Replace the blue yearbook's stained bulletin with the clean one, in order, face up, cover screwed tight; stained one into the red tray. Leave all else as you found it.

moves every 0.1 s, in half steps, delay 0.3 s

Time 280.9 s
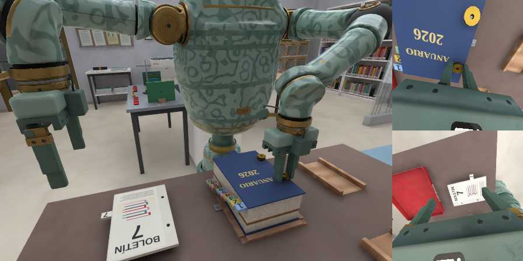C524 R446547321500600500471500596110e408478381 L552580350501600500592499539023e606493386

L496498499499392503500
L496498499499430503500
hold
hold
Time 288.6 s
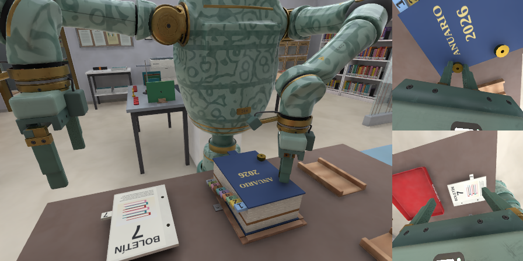C524 R446547321500600500471500596110e408478381 L552579350500600501525499597023e604487385

L500500500500500500500
hold
hold
hold
hold
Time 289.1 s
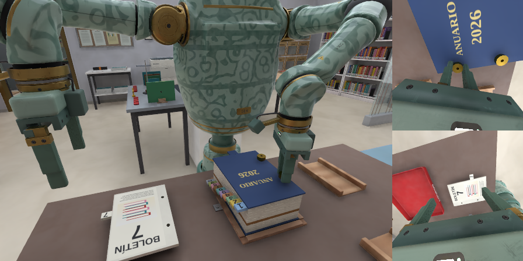C524 R445547321500600500471500596110e408478381 L552579350501600501512499599023e603486385

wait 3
L500500500500508500515
L498500501498548501500
L498500501498590501500
L500498500500610500500
L500498500501614497500
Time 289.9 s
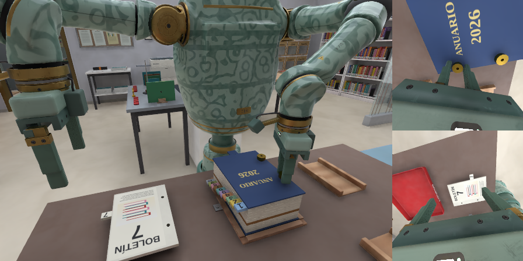C524 R445547321500600500471500596110e408478381 L552579350500600501518499598038e603486385

L501500502499614498500
L503500501500614500500
L503500501500614500500
L500500500499616498500
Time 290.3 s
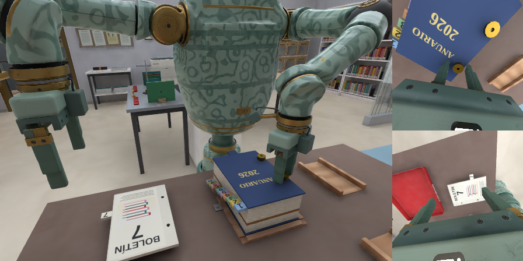C524 R446547321500600500471500596110e408478381 L551579350500600500582500557038e606492385

L500500500499616498500
L498498501501614497500
L501498502501614497500
L501500502500614500500
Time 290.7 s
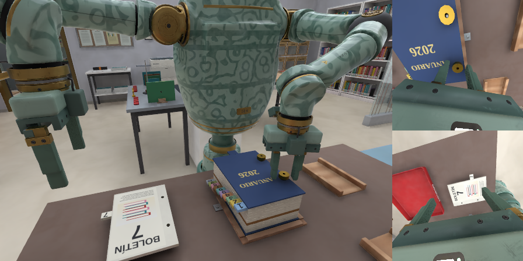C524 R446547321500600500471500596110e408478381 L551579350500600500598500478038e609497387

L501500502500614500500
L500500500499616498500e501514504
L500500500499616498500
L500498500500614500500
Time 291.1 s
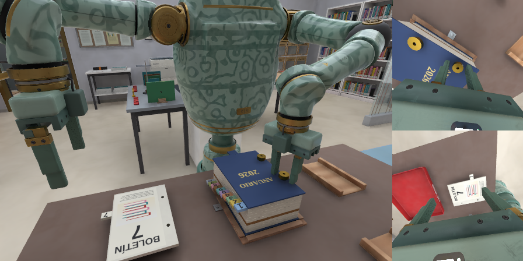C524 R445547321500600500471500596110e408478381 L551579350500600500551500414038e610502388

L501500502502614499500
L501500502499616498500
L500500500499616498500
L500498500500614500500
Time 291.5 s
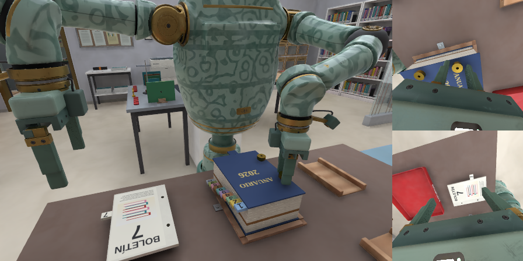C524 R445547321500600500471500596110e408478381 L551579350500600500471500404038e610505389

L501498502500614500500
L501500502499614498500
L500500500499614498500
L500500500502616499500
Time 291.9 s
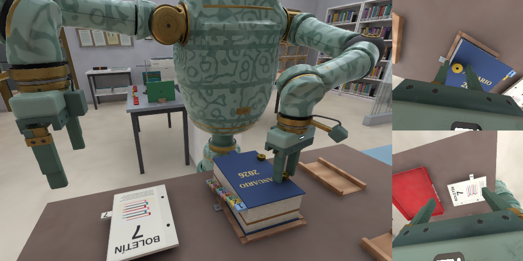C524 R445547321500600500471500596110e408478381 L551579350500600500410500457038e610509390

L500498500502616499500
L501500502500614500500
L501500502500614500500
L501500502500600500477
